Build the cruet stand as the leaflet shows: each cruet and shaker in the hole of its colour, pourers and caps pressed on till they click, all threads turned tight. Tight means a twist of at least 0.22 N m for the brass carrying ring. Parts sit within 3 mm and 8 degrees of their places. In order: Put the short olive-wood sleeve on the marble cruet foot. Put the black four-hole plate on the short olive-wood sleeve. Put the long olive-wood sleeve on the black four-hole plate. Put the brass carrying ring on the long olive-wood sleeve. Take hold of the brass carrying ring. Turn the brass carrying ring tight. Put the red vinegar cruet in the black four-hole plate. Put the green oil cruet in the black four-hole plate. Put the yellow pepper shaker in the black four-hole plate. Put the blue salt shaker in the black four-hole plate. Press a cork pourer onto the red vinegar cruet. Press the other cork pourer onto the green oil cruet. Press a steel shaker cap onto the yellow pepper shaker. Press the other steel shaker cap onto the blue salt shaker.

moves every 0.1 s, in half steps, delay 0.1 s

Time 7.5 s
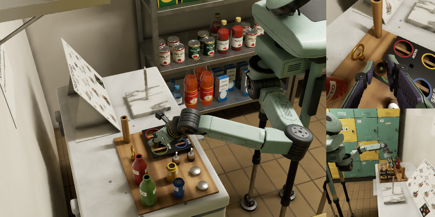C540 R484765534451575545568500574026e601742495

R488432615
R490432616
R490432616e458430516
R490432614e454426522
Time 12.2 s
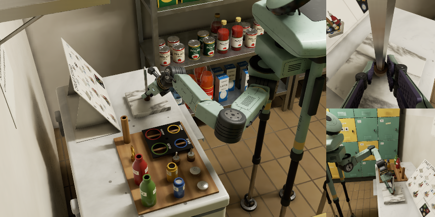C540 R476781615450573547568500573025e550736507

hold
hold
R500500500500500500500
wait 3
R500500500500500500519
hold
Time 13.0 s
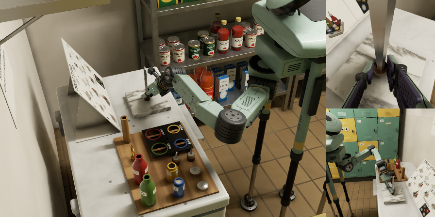C540 R476781615450573547568500573025e551736507

hold
hold
hold
hold
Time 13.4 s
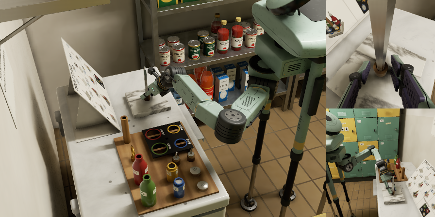C540 R476781615450572547568500573044e551736507

R502498498
R513490489498500498500
R523478472495494493540
R529466442487476485540
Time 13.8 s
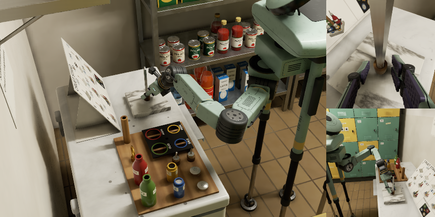C540 R478779612450574545567500574045e553734506

R530462414482458474540
R521468393479446466540e531430509
R510478382479442462540e517458508
R503488376483440460540e506486503
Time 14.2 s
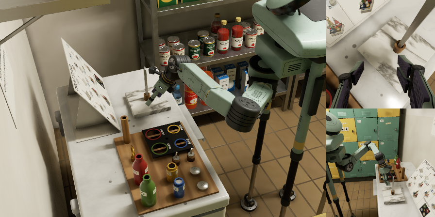C540 R483772592457589517537499593075e561721507

R499496373490440459500e500504498
R497506375494442459500e500500500
R497516377496442457500
R499530394500446460500
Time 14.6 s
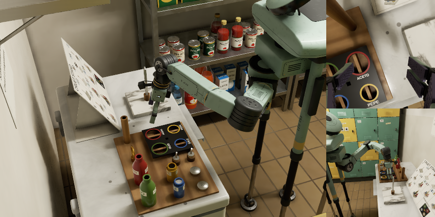C540 R483773566482598500495499600106e562721506

R501542418503454466500
R500546450502468478500
R500538478499482488500
R501522494
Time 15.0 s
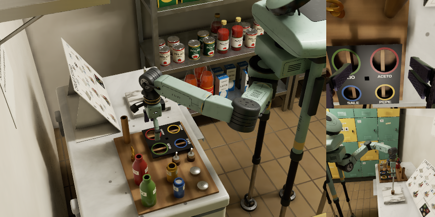C540 R483781554500600500471500596106e560723506

hold
hold
R500502500
R500516500502500500500
R500530502
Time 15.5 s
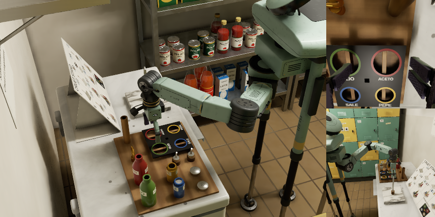C540 R483783554500600499470501595106e560724506

R500532500
R500526500500500500480
R500514500
hold
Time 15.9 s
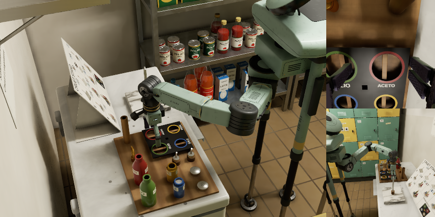C540 R483789554500600500470500595103e559727505

R500500500
hold
hold
R500498500
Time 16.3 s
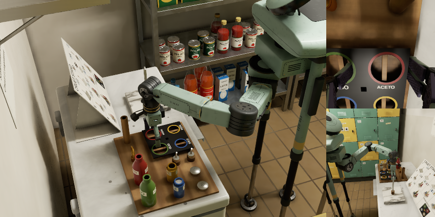C540 R483789554500600500470500595098e559727505

R500486500
R500468504
R495446516
R489426533
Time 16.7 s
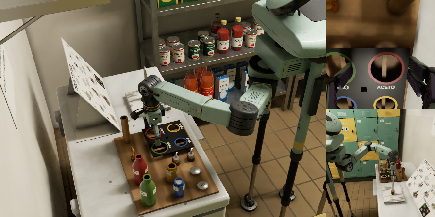C540 R483784554500600501470499595098e559724507

R483412557
R477404576
R472404590e441456559
R470406594e428480560
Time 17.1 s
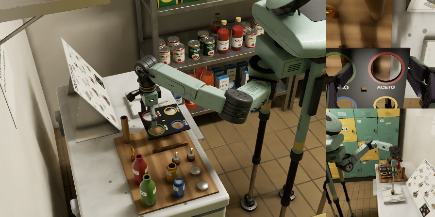C540 R479766567500600500470500595098e550714516

R471414596e428484566
R469414600e433470578
R469422602e442462587
R466430607
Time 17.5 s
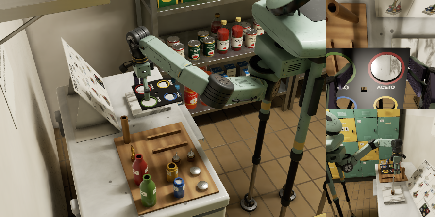C540 R472747588501600500470500595098e536709532

R464444615
R464460615
R467486605
R472512586
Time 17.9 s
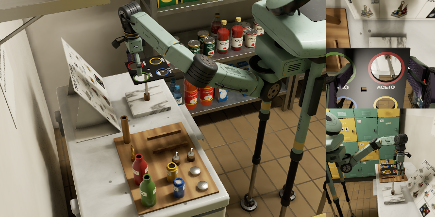C540 R465737611501600500470500595098e524704554

R481530551500500502500
R490534521
R498522504
hold
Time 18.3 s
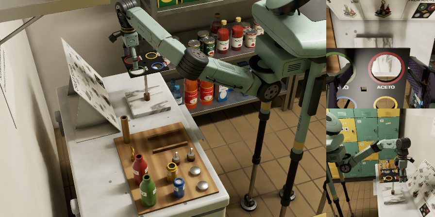C540 R461742621500600500470500595098e521707558

R500500498
hold
hold
hold
R500502500
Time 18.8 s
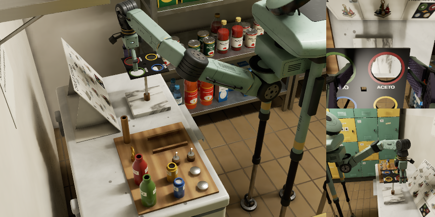C540 R461742621500600500470500595098e521707558

R500506498500502498500
R500514498
R500522500
R500534500
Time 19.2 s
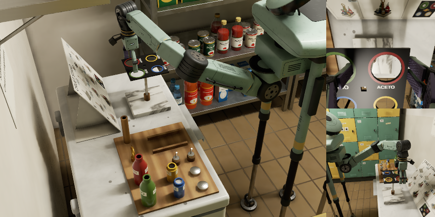C540 R461745620501600500471500596098e521708557

R500546500
R500560500
R500574500
R500586498
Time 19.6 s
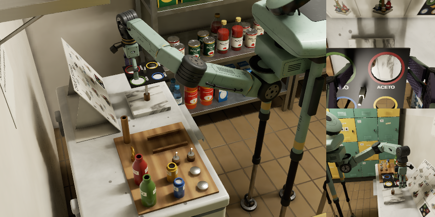C540 R461757621501600500471500596098e520713554

R500594500
R500590500500500500500
R500578500
R500558498
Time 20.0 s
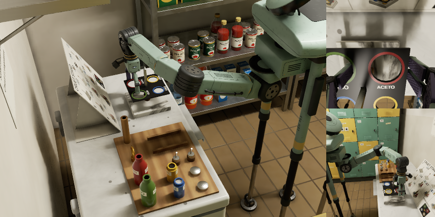C540 R461776621501600500471500596098e517720550

R500538500
R500520500
hold
hold
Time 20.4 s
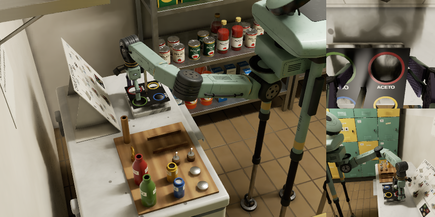C540 R461781621501600500471500596098e517723550

R500500500500500500510
R500500500500500500509
hold
hold
R500496500
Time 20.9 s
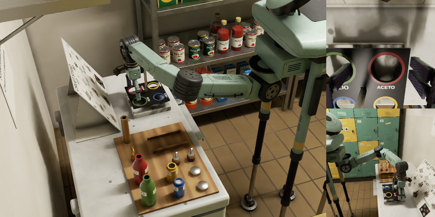C540 R461781621501600500471500596107e517723550

R500482500
R500460498500500500460
R497438488500500502460
R495424469500500504460
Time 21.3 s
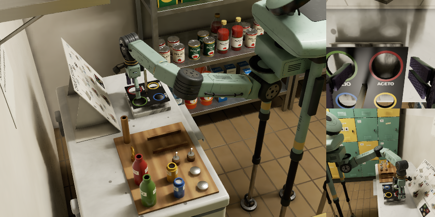C540 R461776620500600500471500596101e518719550

R498432436495500516460e534476453
R505454402492500527461e550494416
R515472381489498537500e568504392
R521482377487498539500e578516388
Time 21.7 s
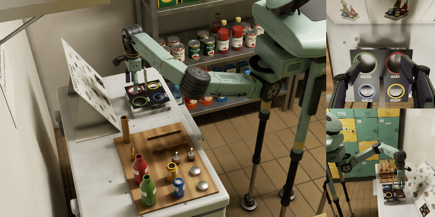C540 R461763605486599496471499596067e528717535

R527488374486500541500e594516390
R527492374486500543500e607512397
R521498375486500543500
R515506377486500543500
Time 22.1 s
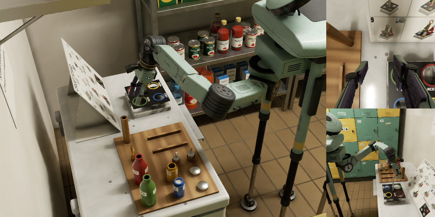C540 R467761579456589487470500595050e550720513

R502516390487500539500
R488524407489498533500
R479528440492498521500
R479526470495500512500
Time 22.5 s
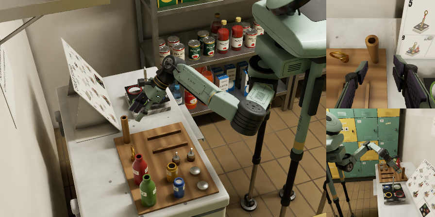C540 R467764557435573480470500595050e567727502

R485516491
hold
hold
hold
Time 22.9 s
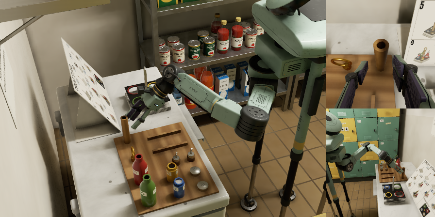C540 R464767555433571479470500595050e567729502

R488512497
R474526494500498500500
R467534491
R467534491
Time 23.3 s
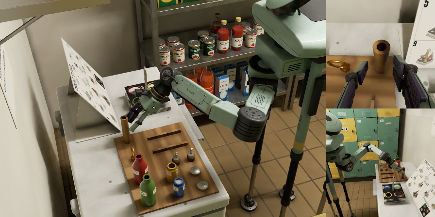C540 R460772554433571478469500595050e564731502

R475528492
R484520495500500500466
R490508497
hold
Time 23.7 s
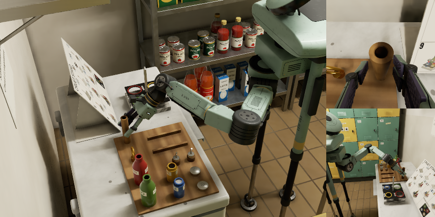C540 R456776552433571478469500595045e561734503

R500500500
hold
hold
hold
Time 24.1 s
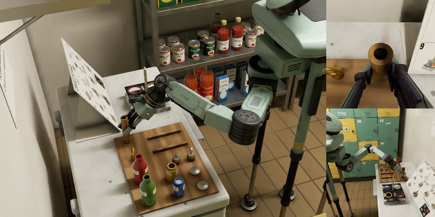C540 R456776552433571478469500595027e561734503

hold
R500498500
R500486500
R502470504
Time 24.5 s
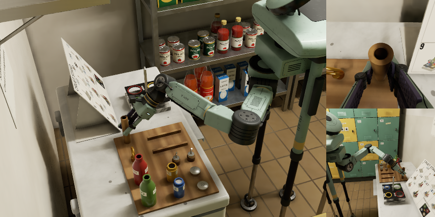C540 R456775552433571478469500595027e561733503

R505446516
R509428531
R517414556
R524410574
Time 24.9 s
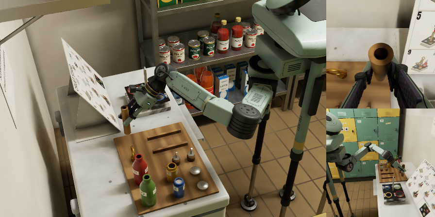C540 R458761559433571478469500595027e560726506

R526408591e460448539
R528410595e446466543
R528412595500502500500e445466549
R528416593e451456556
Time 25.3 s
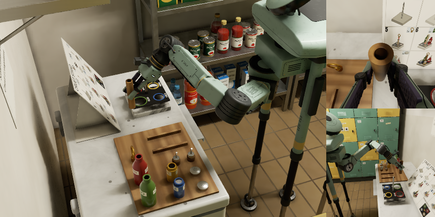C540 R463742578433571479470500595027e550717515

R530416597e440464565
R529420599e441464573
R531426605e451450582
R531438603e464442585
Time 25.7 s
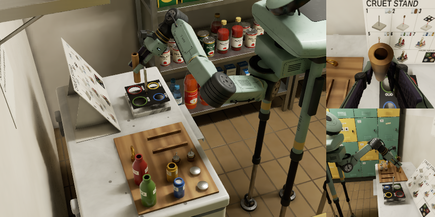C540 R470726598433571479470500595027e539708529

R530464597
R523498578
R516520552
R508526525
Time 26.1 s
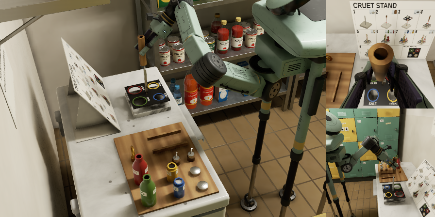C540 R475723615433571478470501595027e534700542

R501518506
R500508500
hold
hold
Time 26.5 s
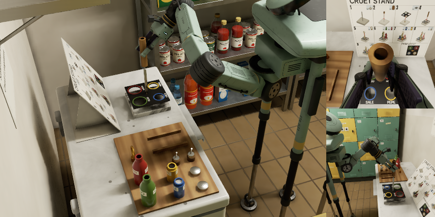C540 R475725616433571479470500595027e533701542

R500502500
R500506502502500500500
R500512502
R500520500
R500534500
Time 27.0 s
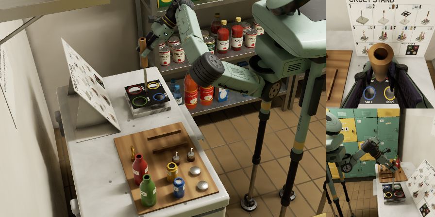C540 R475727616433571479470499595027e533702542

R500546500
R500560500
R500570500
R500582500e483534492
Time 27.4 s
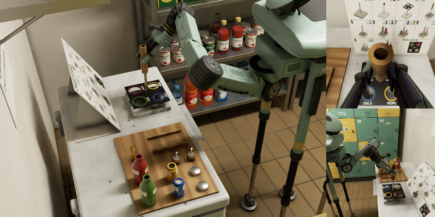C540 R475738616432571479470499595027e531706540

R500590500
R500590500
R502578500
R502556500
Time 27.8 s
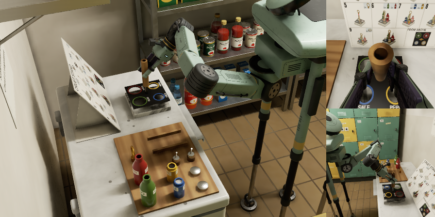C540 R475756616432571479470499595027e527713539

R500538500
R500518500
hold
hold
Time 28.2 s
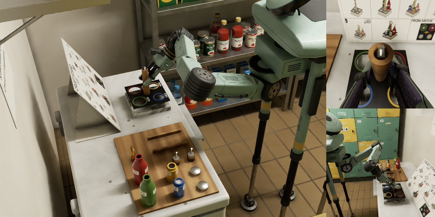C540 R475763616432571480470499595027e526715539

R500500500500500500519
hold
hold
hold
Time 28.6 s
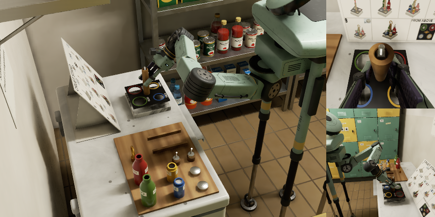C540 R475763616433571480470499595037e526715539

hold
hold
R502496502
R516486505500504498500
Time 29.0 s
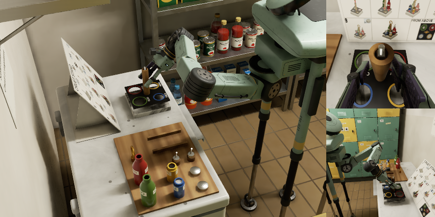C540 R475763616433571480470499595046e526715539

R532472507501512494496
R552460499501532486500
R566454484502552476500e550532414
R553460442501564470500e566572385
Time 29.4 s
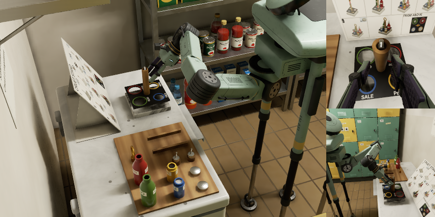C540 R485755616437577494492500600042e533716530

R528470406499568468500e579596380
R505484380497566470500e577604400
R487492368492560473500e567590428
R474500365490554475500
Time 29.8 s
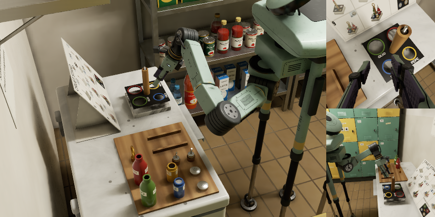C540 R488751593458589517537500593042e548736509

R467506369488548477500e549518468
R462510364486546479500e552474476
R457512368483544482500e543450488
R451518367483542482500e526444500
